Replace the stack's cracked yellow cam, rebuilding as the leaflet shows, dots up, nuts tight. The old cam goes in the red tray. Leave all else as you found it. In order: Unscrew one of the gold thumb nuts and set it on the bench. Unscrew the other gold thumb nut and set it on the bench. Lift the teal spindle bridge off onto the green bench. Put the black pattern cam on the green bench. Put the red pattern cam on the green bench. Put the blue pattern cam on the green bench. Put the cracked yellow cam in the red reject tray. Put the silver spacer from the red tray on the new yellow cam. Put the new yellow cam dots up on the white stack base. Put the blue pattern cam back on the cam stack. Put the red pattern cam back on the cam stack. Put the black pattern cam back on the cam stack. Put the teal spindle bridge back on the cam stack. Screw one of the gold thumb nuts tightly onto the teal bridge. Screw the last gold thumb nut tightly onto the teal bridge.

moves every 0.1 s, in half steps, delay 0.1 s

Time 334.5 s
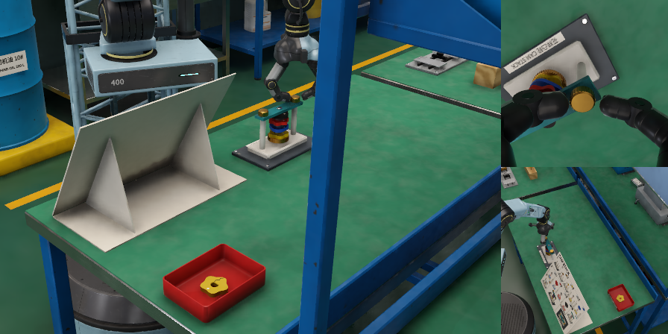C528 R536661655503600501594497533030t500472658i530621660m500525660r470624658e448514659

R500502502500398500500
R500502502500398500500
R500500502498396500500
R498500502498394500500e483542433
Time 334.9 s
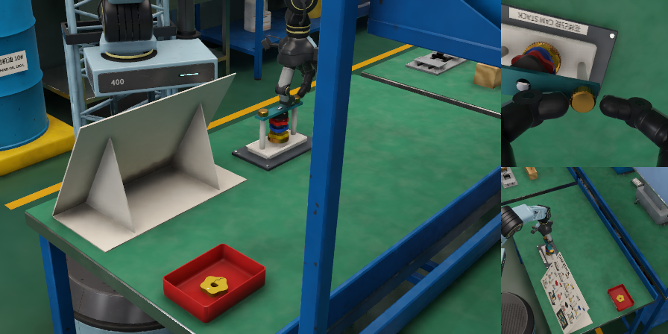C528 R536661656502600502547497588030t500472658i530625657m500525660r470624657e444520646

R498502502498394500500
R498502500500396502500
R498500502500398502500
R498500502500398500500
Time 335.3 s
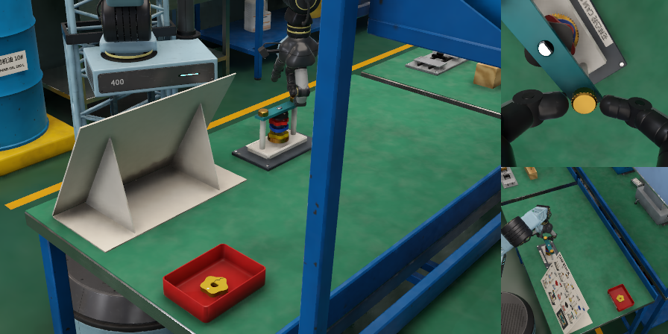C528 R535661656500600502474498596030t500472658i530625657m500525660r470624657e441529633

R498502500500398500500e489554440
R496502500498400500500
R498502502498402500500
R498500502498416500500e496546458
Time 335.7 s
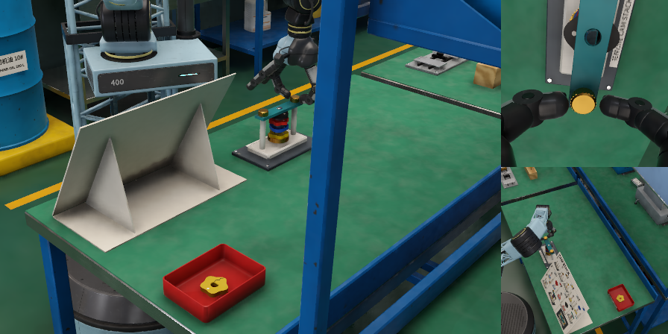C528 R535661656499600502416498554030t500472658i530625657m500525660r470624657e438539621

R498500500500452500500
hold
R500500502
hold
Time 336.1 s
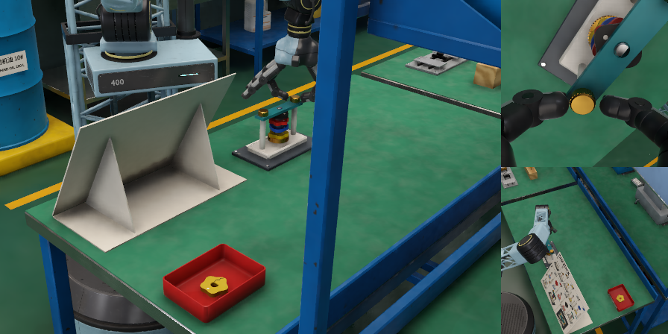C528 R535661656499600501402499518030t500472658i530625657m500525660r470624657e437546615

Rt500503500m500498500
R500500500t500505500m500495500
R500500500500502500500
Rt500499500m500495500
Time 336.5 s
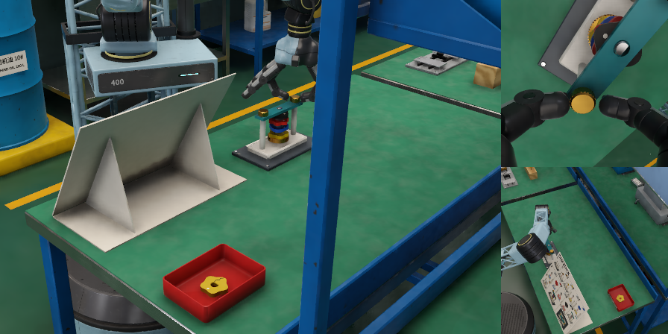C528 R535661656499600501402499518027t500474658i530625657m500524660r470624657e438546615

R500500500500502500500t500499500m500499500
R498500500500502500500t500502498i500497502m500495497r500497503
R500500500500516500500t500506497i500493506m500491495r500493506
R500500500500552500500t500508496i500493506m500488493
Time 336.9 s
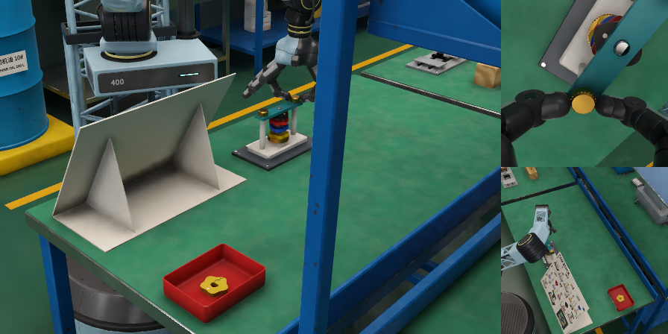C528 R535661656499600501402498520023t500474658i530624658m500520660r470624657e438546615

R502498500500584500500i500492506m500489495r500492506
R502498500500598500500t500509497i500492506m500488495r500492506
R502498500502600500500i500492506r500492506
R502498500502602500500i500492505m500487495r500492505e508454552
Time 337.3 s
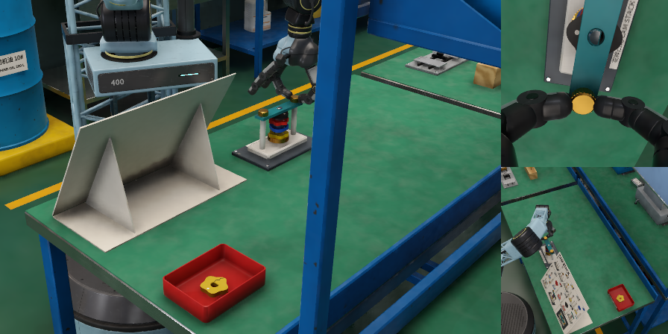C528 R535661656499600501424498565019t500476657i530614665m500519659r470615665e439537623

R502498498502604500500i500492505r500492505
R502498498500606500500i500492505m500487494r500492505
R502498498500606500500i500492505r500492505
R502498498500606500500
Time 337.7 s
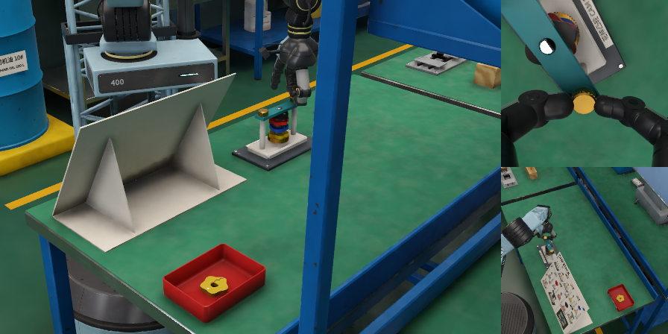C528 R536661656501600503488497599019t500477657i530605671m500519659r470605671e441527635

R500498498502606500500
R500500498502606500500e514466557
R500500498500604500500
R500498498500602500500
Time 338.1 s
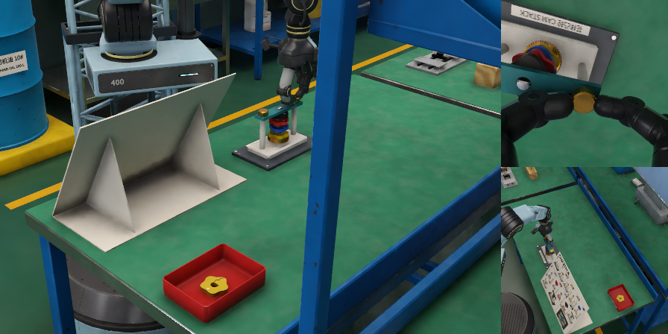C528 R536661655502600502560497580019t500477657i530599675m500519659r470599675e445519648

R500498498500602500500
R500498498500602500500
R500500498500600500500
R500498498500598498500e512488540
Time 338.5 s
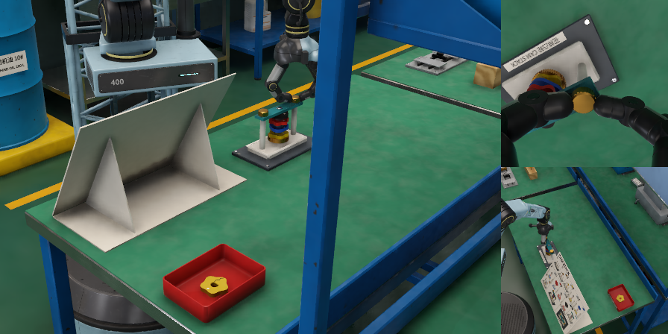C528 R535661655503600500598497519019t500477657i530599675m500519659r470599675e449514660

R498498498502598498500
R498500498502598500500
R498500500502596500500
R498500500500596500500
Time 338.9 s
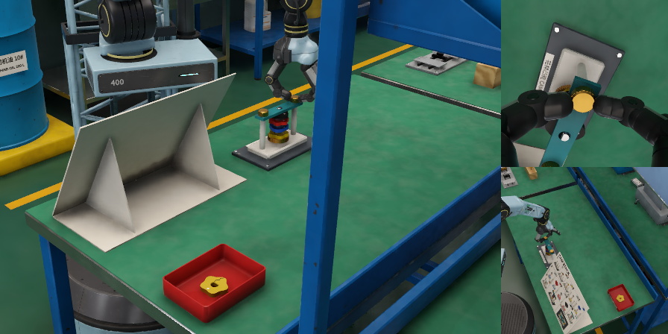C528 R535661655503600499587497451019t500477658i530599675m500519659r470599675e451511668

R498500500500594500500
R500500500500594500500
R500500500500592500500
R500500500502592500500
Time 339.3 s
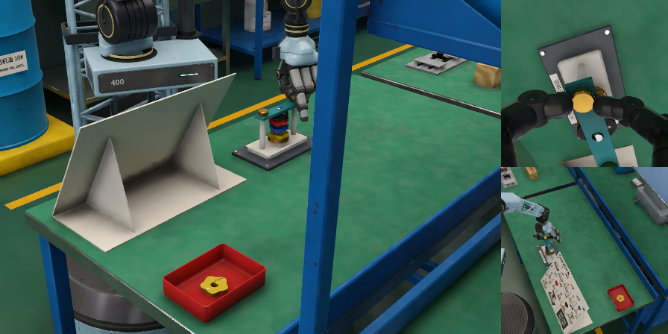C528 R535661655502600497537497407018t500477658i530599675m500518659r470599675e454510676

R500500500502570500500
R500500500500534500500
hold
R500500500500500502500
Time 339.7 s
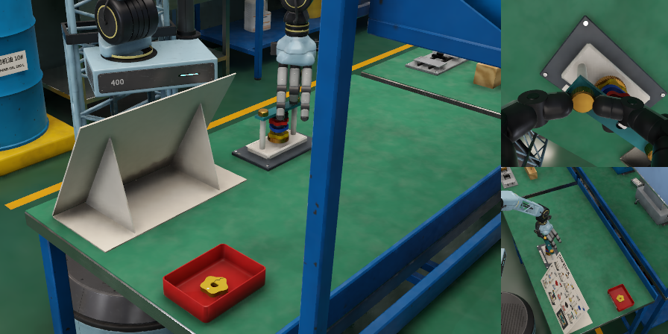C528 R535661655501600497489498401018t500477658i530599675m500518659r470599675e456509680

hold
hold
Rm500489495
R500500498500498500500t500504498m500494498
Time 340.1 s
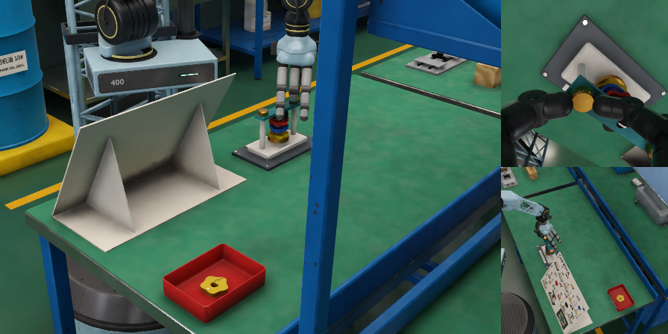C528 R534661655500600497489497401018t500477658i530599675m500518659r470599675e457509680

R500500498500494500500t500499500m500499500
R500498498500478500500m500501500
R502498498500456500500
R502500498500432500500t500500499m500501499
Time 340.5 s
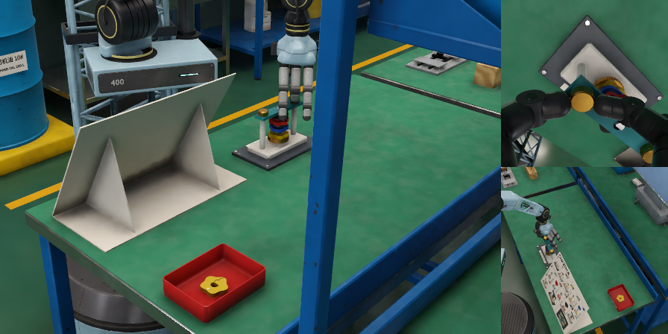C528 R535661655501600497499497400021t500475658i530599675m500519660r470599675e456509679

R500500498500414500500t500499500m500502500
R500500498500406500500t500496500m500505500e483504467
R500500500500404500500t500495500m500504500
R502500500500404500500
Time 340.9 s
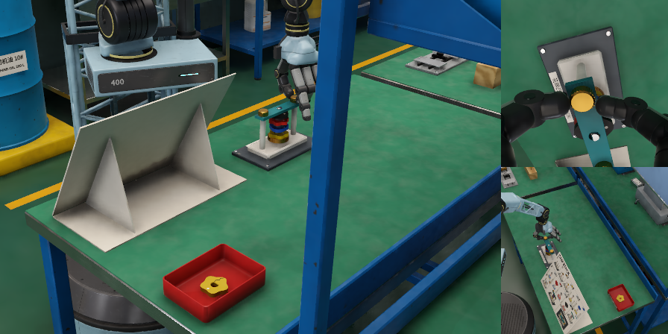C528 R535661655502600498557497418026t500473658i530599675m500522659r470599675e454510675

R502500500500406500500t500499500i500512492m500502501r500512492
R502500500500406500500t500501500i500519488r500518488
R500502500500406500500t500502500i500519487r500519487
R500500500500404500500i500513490m500501500r500514489e482514455
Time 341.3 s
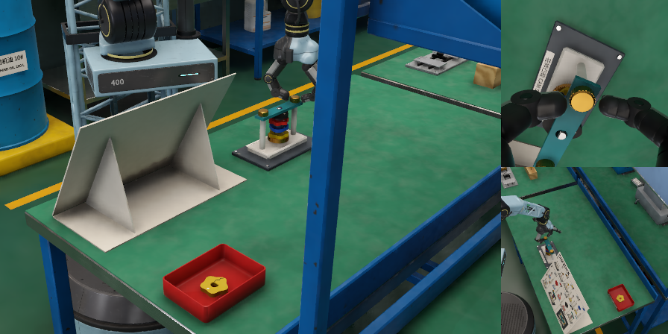C528 R535661655503600499596497472031t500471658i530613666m500525660r470612667e451511668

R500500500498402500500r500509493
R502500500498400500500i500508493
R502502502500398500500i500509492r500503498
R500502502500398500500i500505496e481528437
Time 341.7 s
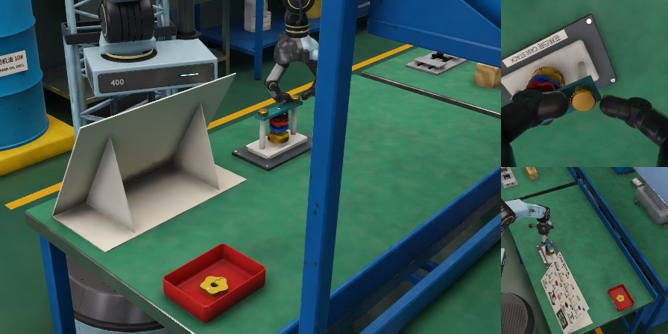C528 R536661655503600501591497541030t500472658i530620661m500525660r470624657e448514659

R500502500500398500500i500503497
R500500502498398500500r500501499
R500500504498396500500
R498500504500394500500
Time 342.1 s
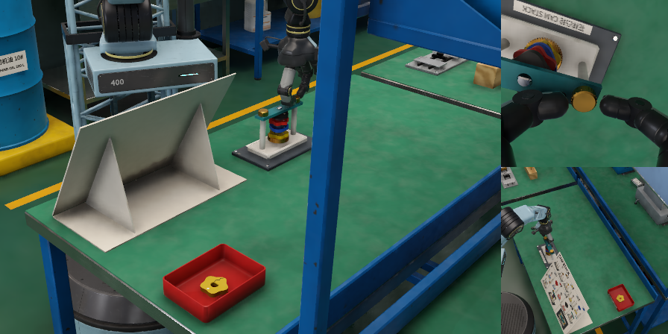C528 R536661655502600502539497592030t500472658i530624657m500525660r470623658e444520646

R498502500500394502500e485548429
R498502500498396502500
R498502502498398500500
R498500502500398500500
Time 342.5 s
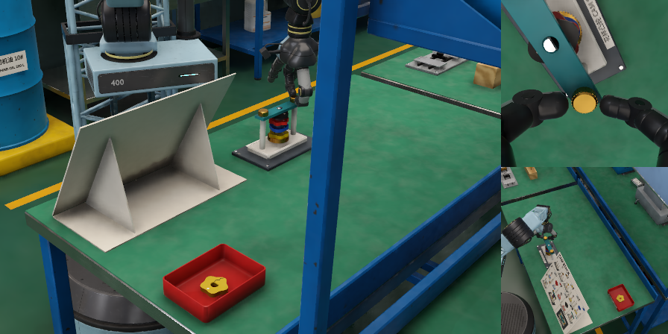C528 R535661656500600502465498594030t500472658i530625657m500525660r470623658e441529633

R498502500500398500500e491556436
R498502500500400500500
R498502502498400500500
R498500500498416500500
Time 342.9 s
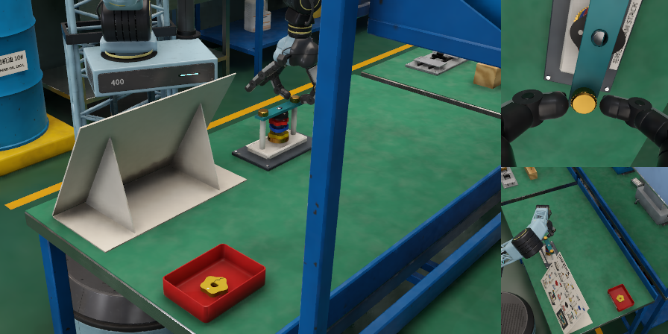C528 R535661656499600502412498547030t500472658i530625657m500525660r470623658e438539621

R498500500498452500500
hold
hold
hold
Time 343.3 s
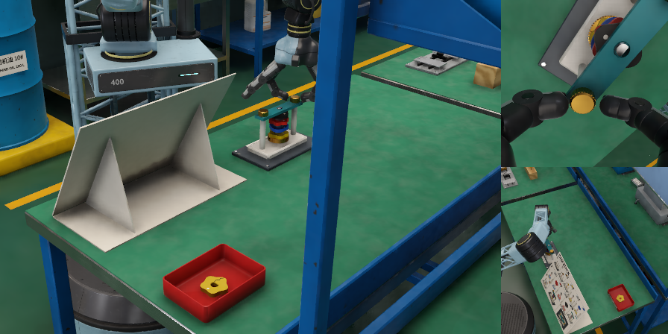C528 R535661656499600500402499518030t500472658i530625657m500525660r470623658e438545616

Rt500503500m500497500
R500500500500502502500t500505500m500495500e502508494
Re502506496
R500502500500504500500t500499500m500495500
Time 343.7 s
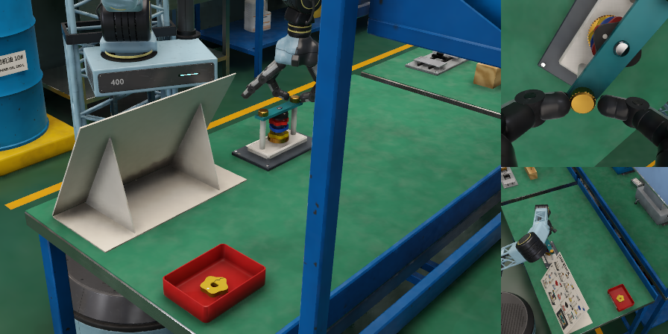C528 R535661656498600500402498519024t500475658i530625657m500522660r470623658e438545616

Rt500499499i500499501m500499499r500501499
R500500500500508500500t500503498i500495504m500494497r500499501
R502500500502540500500t500507497i500493506m500490495r500495504
R502498502502576500500t500508496i500492506m500488494r500492507
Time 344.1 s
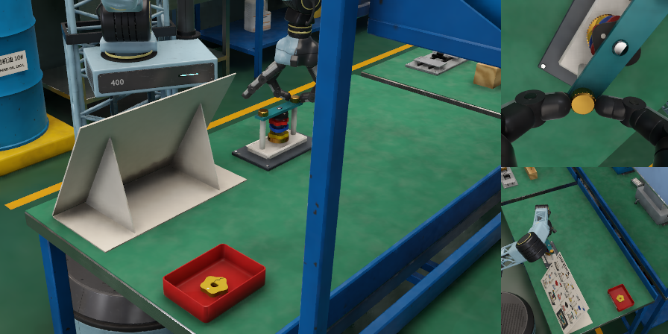C528 R535661656498600500403498524022t500475657i530622659m500520659r470622659e438545616

R502498500500596500500t500509497i500492506m500487494r500491507
R502498500500600500500i500492506r500492506e508450550
R502498500500602500500i500492505r500492506
R502498498502604500500i500492505r500493505
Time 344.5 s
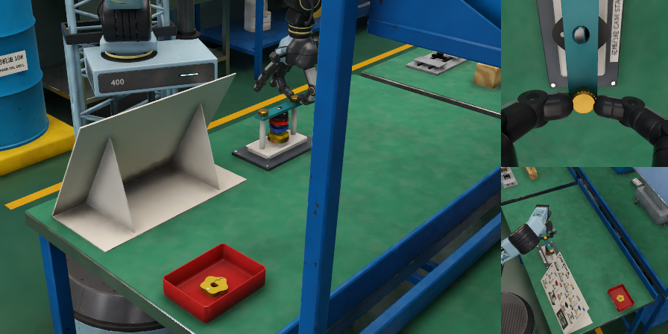C528 R535661656499600502440498580019t500477657i530613666m500519659r470612667e440535625

R502498498502604500500i500492505
R502498498500606498500i500492505m500487494r500499501
R500500498500606500500i500492505
R500498498500606500500i500491504
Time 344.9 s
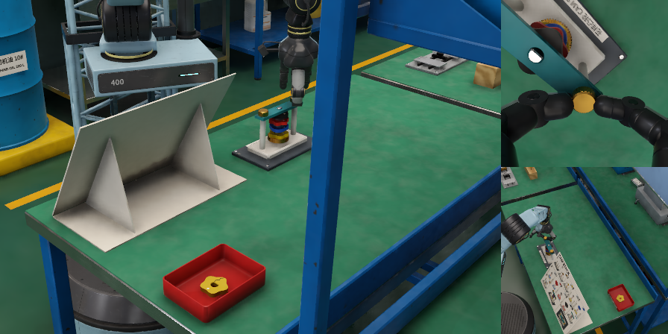C528 R536661656501600502511498599019t500477657i530603672m500519659r470608670e442525638

R500500498502606500500e514468557
R500498498502604500500
R500500498502602500500
R500500498500602500500
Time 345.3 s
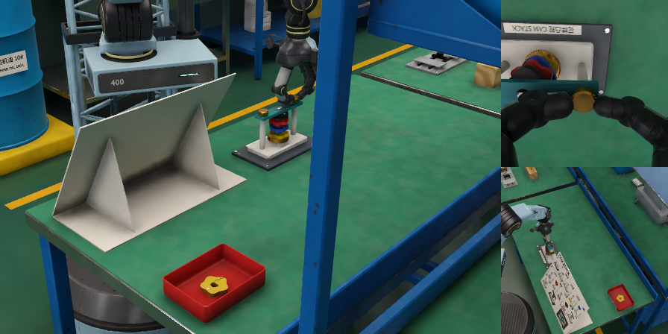C528 R536661655503600502576497565018t500477657i530595676m500519659r470607671e445518650

R498498498500602500500
R500500498500600500500
R498500498500598500500
R498500500500598500500
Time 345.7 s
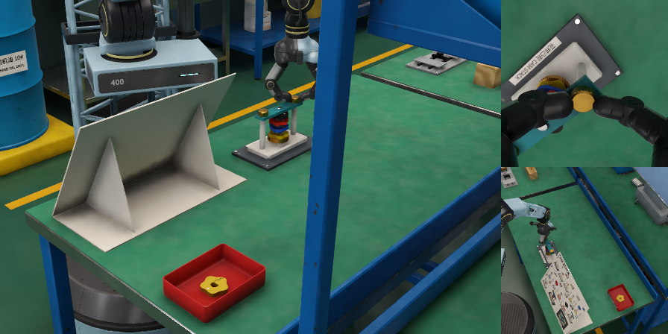C528 R535661655503600500600497498018t500477657i530595676m500518659r470607671e449513662

R498500500500598500500e513490535
R500500500500598500500
R500500500500596500500
R500500500500594500500
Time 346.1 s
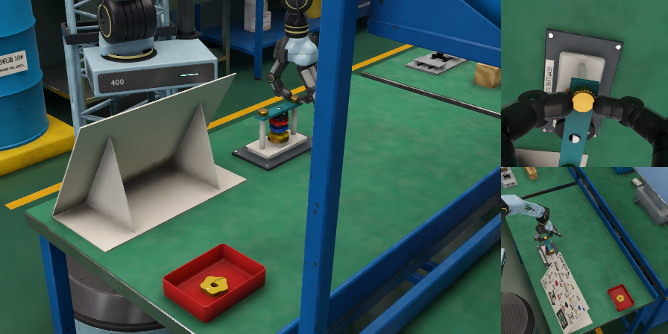C528 R535661655503600498575497434018t500477657i530595676m500518659r470607671e452511670

R498500500500594500500
R500500500500594500500
R500500500500592500500
R500500500500578500500
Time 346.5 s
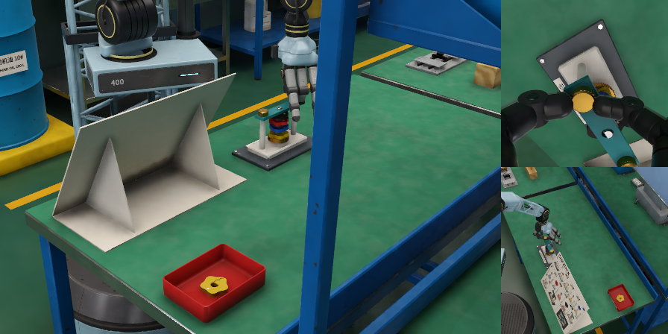C528 R535661655501600497517497402018t500477657i530595676m500518659r470607671e455510677

R500500500500546500500
hold
hold
Rt500507497i500499501m500490496r500501499
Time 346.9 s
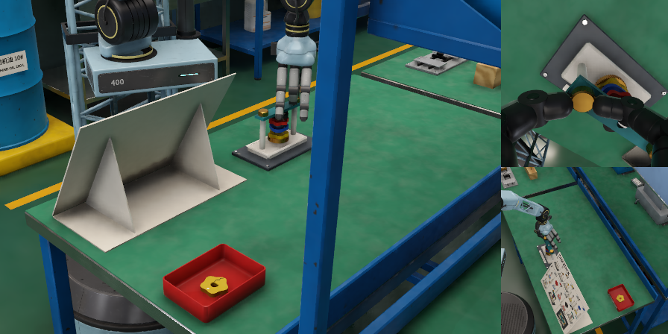C528 R534661655501600497488497401018t500477657i530595676m500518659r470607671e457509680

R502498498500492500500t500503498i500500501m500496498
R502498498500476500500t500499500i500500499m500499500r500501500
R502498498500454500500i500500499m500501500
R502500498500430500500t500499500
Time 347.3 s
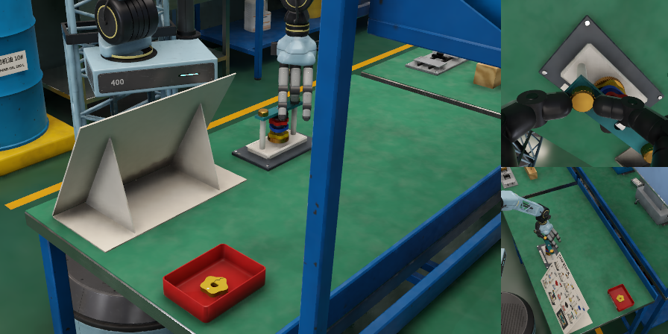C528 R535661655501600497499497400020t500475658i530594676m500519660r470605672e456509679

R500500498500412500500i500501500m500501500e485504469
R500500498500406500500t500498500i500502499m500503500
R500500498500404500500t500495500m500505500
R502502500500404500500r500501499
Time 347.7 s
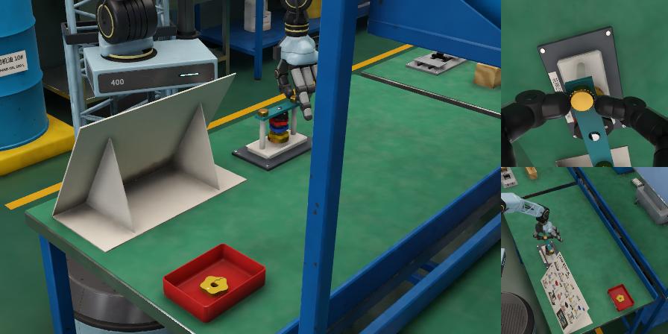C528 R535661655503600498556497418024t500474658i530596675m500521660r470607671e454510674

R502502500498404500500i500504498r500502499
R502500498498406500500t500501500i500516492r500510493
R502500502500406500500i500516491m500501500r500513490
R502500502500404500500i500519488r500512490e482514453
